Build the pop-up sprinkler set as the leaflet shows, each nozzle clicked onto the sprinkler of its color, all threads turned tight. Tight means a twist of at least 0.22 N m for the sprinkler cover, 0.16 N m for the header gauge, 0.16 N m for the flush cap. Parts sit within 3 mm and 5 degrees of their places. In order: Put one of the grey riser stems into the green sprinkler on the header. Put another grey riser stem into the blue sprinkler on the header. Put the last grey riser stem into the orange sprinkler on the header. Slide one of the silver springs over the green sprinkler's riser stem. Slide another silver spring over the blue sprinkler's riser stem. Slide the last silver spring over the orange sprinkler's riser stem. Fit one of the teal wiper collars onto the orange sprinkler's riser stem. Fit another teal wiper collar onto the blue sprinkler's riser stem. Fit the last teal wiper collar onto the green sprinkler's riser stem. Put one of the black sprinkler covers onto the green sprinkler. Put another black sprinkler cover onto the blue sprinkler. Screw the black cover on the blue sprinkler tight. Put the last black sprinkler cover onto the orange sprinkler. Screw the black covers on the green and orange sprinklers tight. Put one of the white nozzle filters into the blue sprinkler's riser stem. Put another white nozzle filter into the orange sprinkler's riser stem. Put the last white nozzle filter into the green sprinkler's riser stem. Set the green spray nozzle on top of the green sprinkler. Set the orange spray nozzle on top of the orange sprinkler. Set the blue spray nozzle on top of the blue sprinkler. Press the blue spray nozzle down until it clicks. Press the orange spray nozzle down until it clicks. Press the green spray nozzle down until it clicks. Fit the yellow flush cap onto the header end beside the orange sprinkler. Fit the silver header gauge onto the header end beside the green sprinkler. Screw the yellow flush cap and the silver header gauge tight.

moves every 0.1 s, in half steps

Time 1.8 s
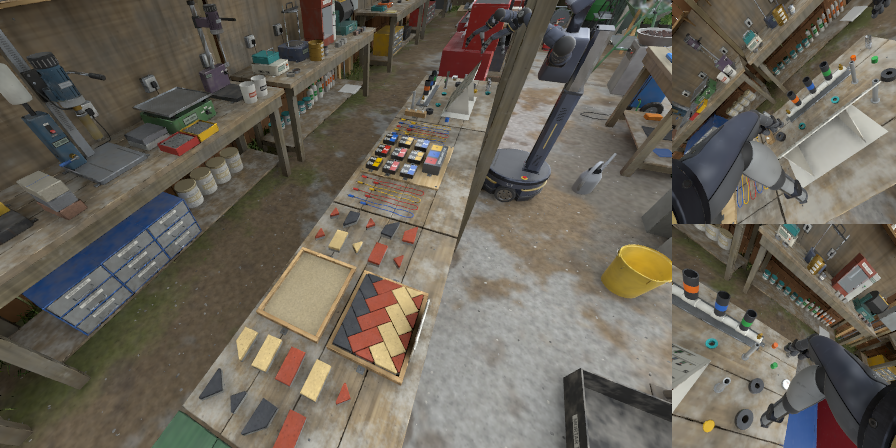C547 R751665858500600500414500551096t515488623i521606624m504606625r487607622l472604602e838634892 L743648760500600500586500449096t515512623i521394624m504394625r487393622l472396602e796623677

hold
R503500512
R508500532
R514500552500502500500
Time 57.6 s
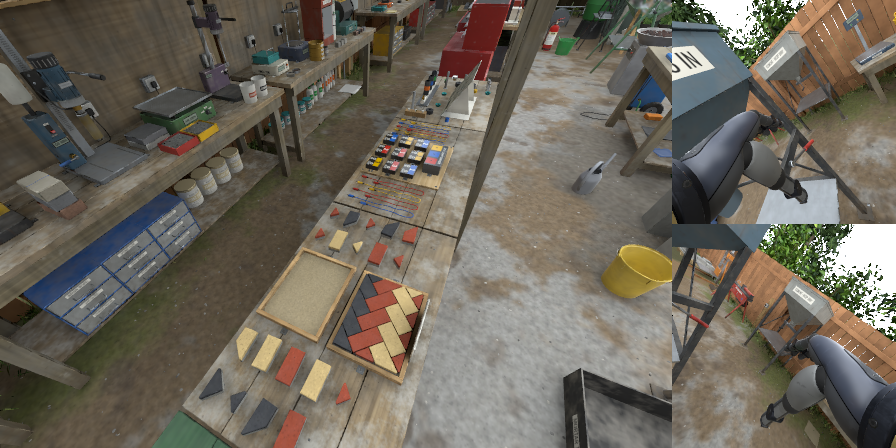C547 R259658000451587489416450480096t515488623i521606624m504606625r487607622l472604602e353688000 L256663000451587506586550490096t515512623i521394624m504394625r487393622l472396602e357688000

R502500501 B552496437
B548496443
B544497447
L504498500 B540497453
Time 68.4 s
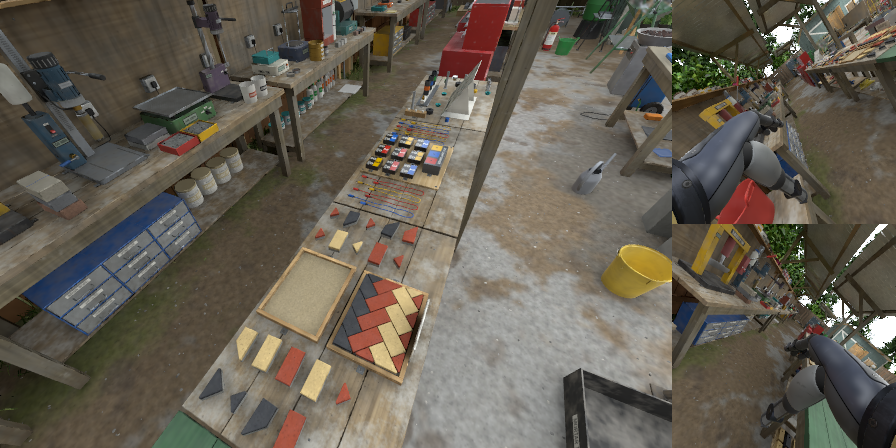C547 R196657135509587549515450585096t515488623i521606624m504606625r487607622l472604602e179688041 L105663177525587543457550425096t515512623i521394624m504394625r487393622l472396602e051688091

B500500500
B502500500
B505500500
B508500501
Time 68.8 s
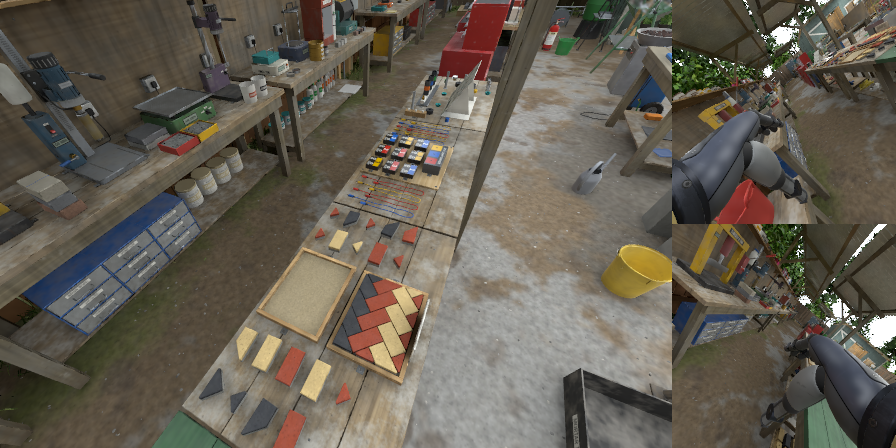C547 R197657136509586549515450585096t515488623i521606624m504606625r487607622l472604602e179688041 L106662179525587543457550425096t515512623i521394624m504394625r487393622l472396602e051688092

B511500503
B515500503
B519500504
B522500505
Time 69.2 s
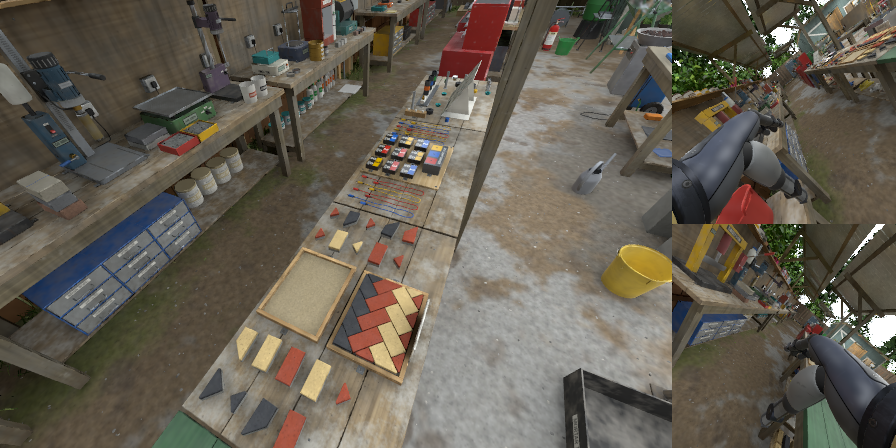C547 R200657142509586549516450585096t515488623i521606624m504606625r487607622l472604602e182688047 L110663185525587543456550425096t515512623i521394624m504394625r487393622l472396602e054688098

B525500506
B529501506
B532501507
B535501506
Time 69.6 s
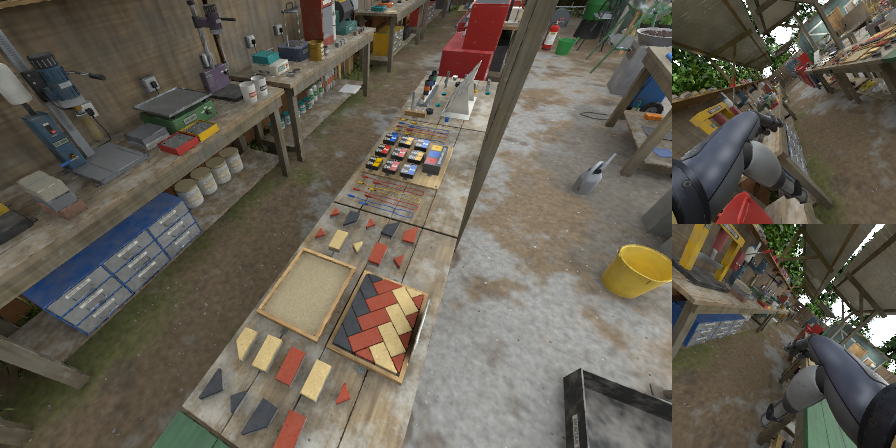C547 R206657154509587549516450585096t515488623i521606624m504606625r487607622l472604602e187688058 L116663197525587543456550425096t515512623i521394624m504394625r487393622l472396602e060688109

B538501505
B541501505
B544501504
B547501503
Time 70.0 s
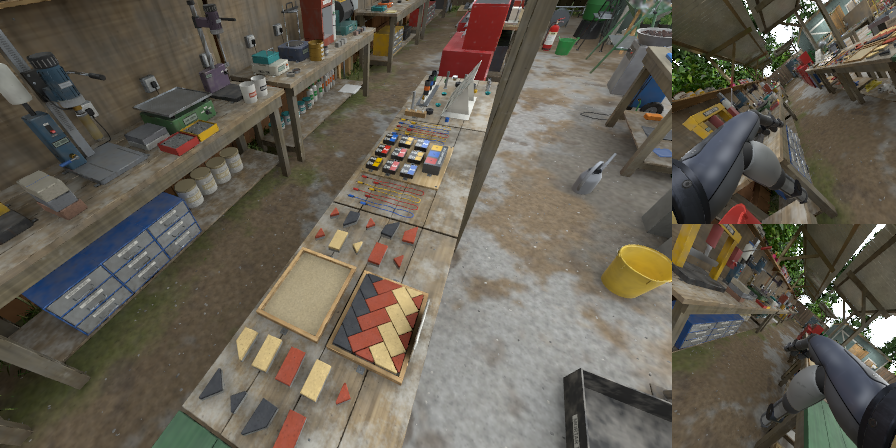C547 R214657171509587549515450585096t515488623i521606624m504606625r487607622l472604602e195688075 L123663214525587543457550425096t515512623i521394624m504394625r487393622l472396602e067688125

B549502502
B552502502
B555501499
B557501497
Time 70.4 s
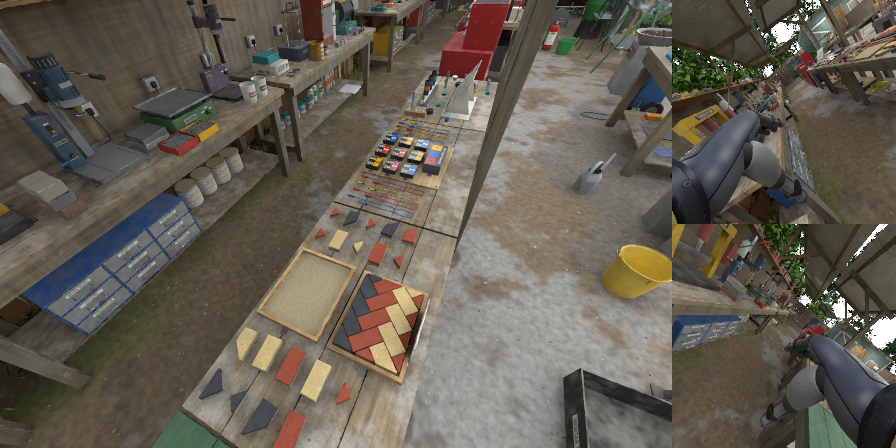C547 R223657193509587549515450585096t515488623i521606624m504606625r487607622l472604602e205688096 L132663235525587543457550425096t515512623i521394624m504394625r487393622l472396602e077688146

B559501499
B561501499
B563501498
B565501497
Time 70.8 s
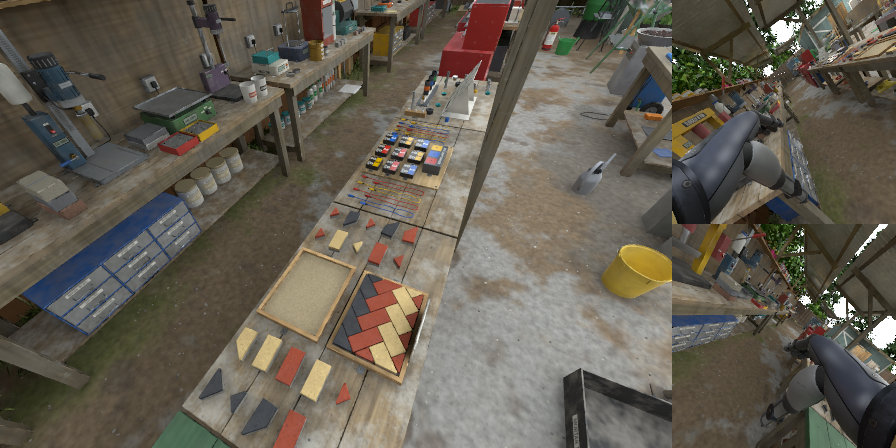C547 R234657218509587549515450585096t515488623i521606624m504606625r487607622l472604602e216688120 L144663260525587543457550425096t515512623i521394624m504394625r487393622l472396602e088688170

B567501497
B568501497
B570500498
B571500498
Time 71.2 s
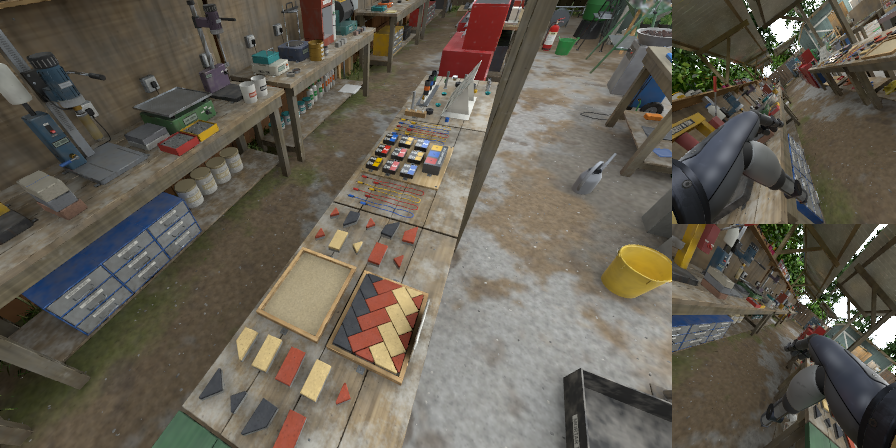C547 R248657246509587549515450585096t515488623i521606624m504606625r487607622l472604602e229688148 L157663288525587543457550425096t515512623i521394624m504394625r487393622l472396602e101688198

B572500499
B573500499
B574500499
B574500500
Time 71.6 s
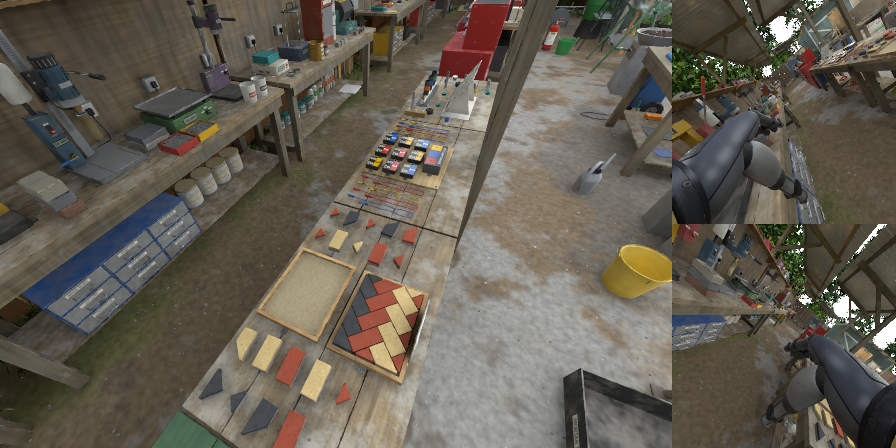C547 R262658275509587549515450585096t515488623i521606624m504606625r487607622l472604602e243688177 L171663318525587543457550425096t515512623i521394624m504394625r487393622l472396602e115688227

B575500500
B575500499
B575500499
B575500500
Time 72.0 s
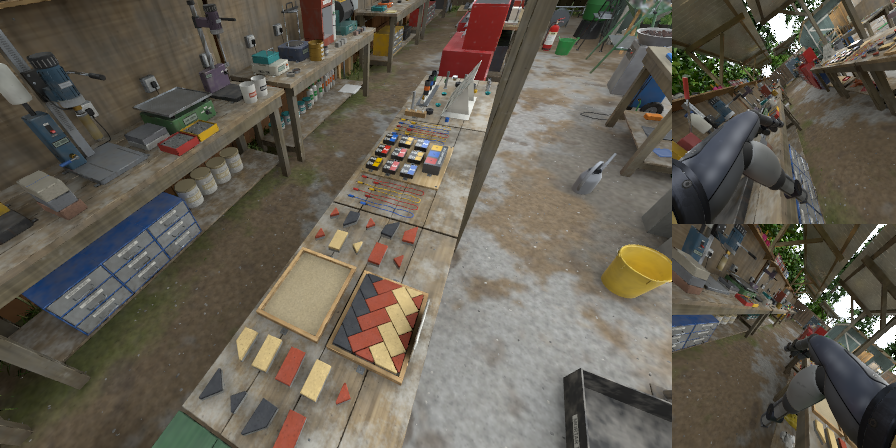C547 R276658305509587549515450585096t515488623i521606624m504606625r487607622l472604602e257688207 L186663348525587543456550425096t515512623i521394624m504394625r487393622l472396602e129688257

B575500500
B574500500
B574500499
B574500499
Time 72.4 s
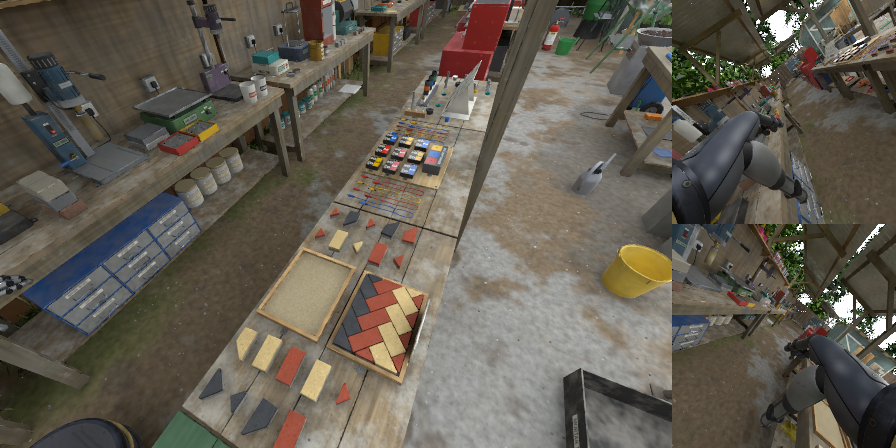C547 R290657335509587549516450585096t515488623i521606624m504606625r487607622l472604602e271688237 L200663378525587543456550425096t515512623i521394624m504394625r487393622l472396602e143688287

B573500500
B571500500
B570500500
B569500499
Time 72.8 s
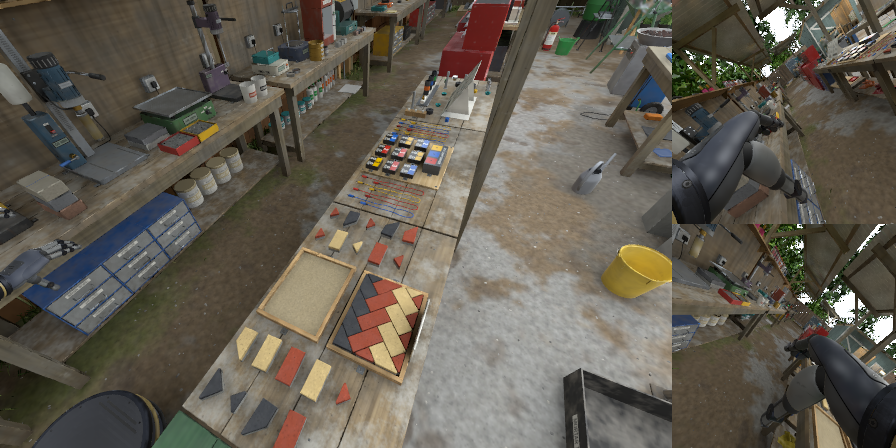C547 R304658363509587549516450585096t515488623i521606624m504606625r487607622l472604602e285688265 L214663406525587543456550425096t515512623i521394624m504394625r487393622l472396602e157688316

B567500499
B565500500
B564500500
B562500500
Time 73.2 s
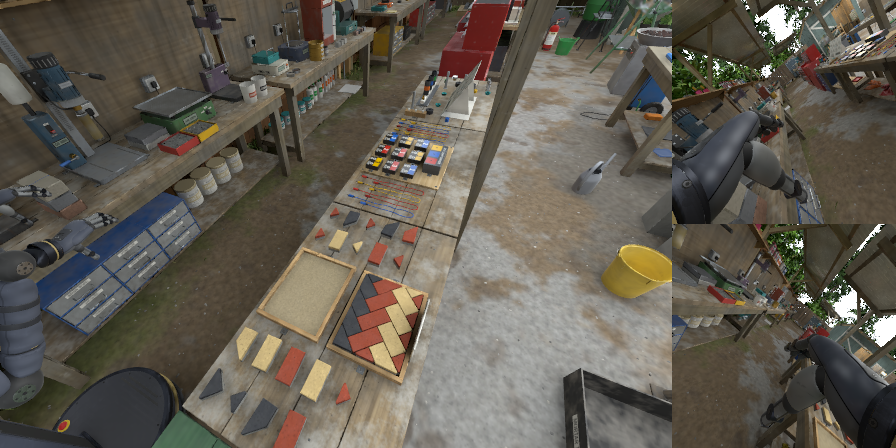C547 R317658389509587549516450585096t515488623i521606624m504606625r487607622l472604602e297688292 L226663432525587543456550425096t515512623i521394624m504394625r487393622l472396602e169688343

B560500500
B558500500
B556500499
B553500499
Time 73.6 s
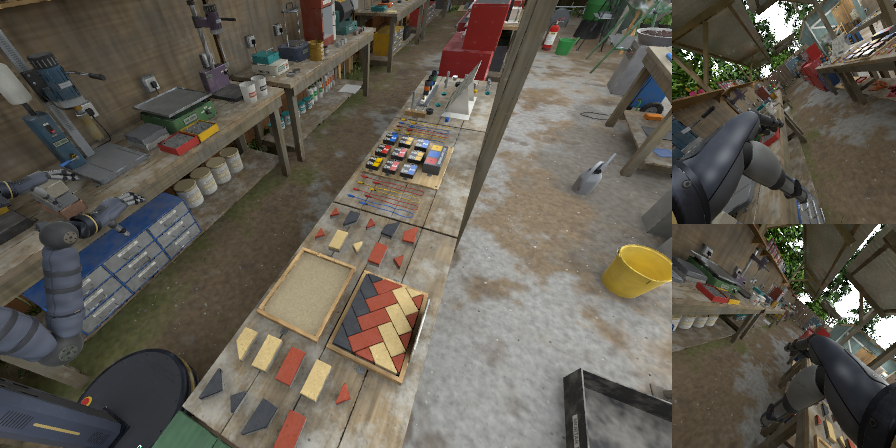C547 R328658412509587549516450585096t515488623i521606624m504606625r487607622l472604602e309688315 L237663455525587543456550425096t515512623i521394624m504394625r487393622l472396602e181688366

B550500500
B547500500
B545500500
B542500500
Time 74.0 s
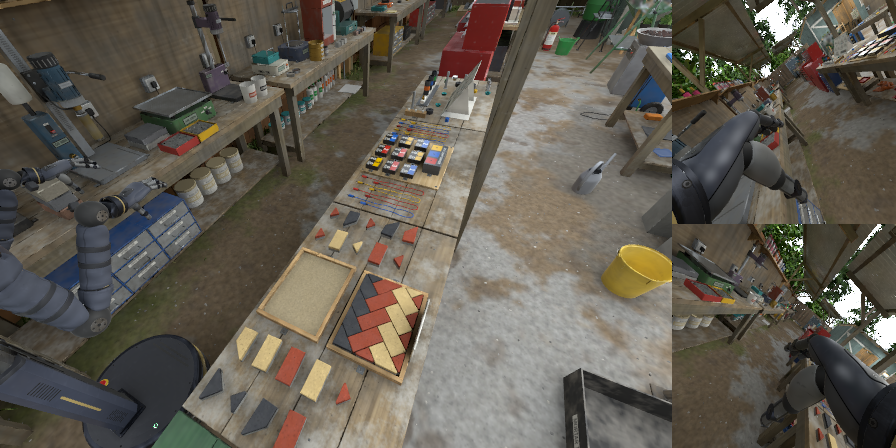C547 R337658431509587549516450585096t515488623i521606624m504606625r487607622l472604602e318688334 L246663474525587543456550425096t515512623i521394624m504394625r487393622l472396602e190688386

B539500500
B536500500
B533500500
B530500500
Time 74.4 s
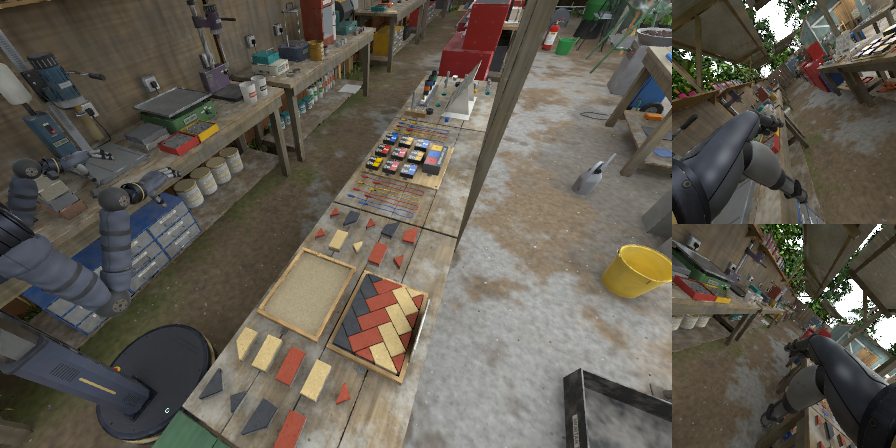C547 R343658445509587549516450585096t515488623i521606624m504606625r487607622l472604602e325688349 L253663488525587543456550425096t515512623i521394624m504394625r487393622l472396602e197688400

B526500499
B523500499
B520500500
B516500500
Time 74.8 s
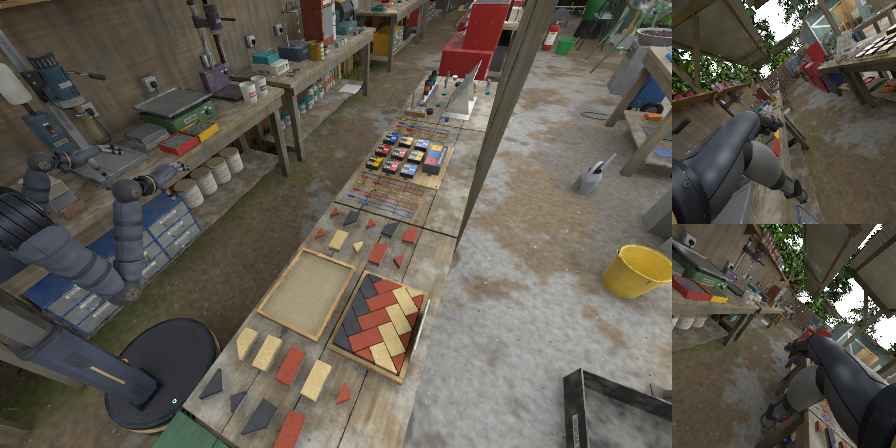C547 R348658454509587549516450585096t515488623i521606624m504606625r487607622l472604602e329688358 L258663497525587543456550425096t515512623i521394624m504394625r487393622l472396602e202688410

B513500500
B510500501
B506500501
hold
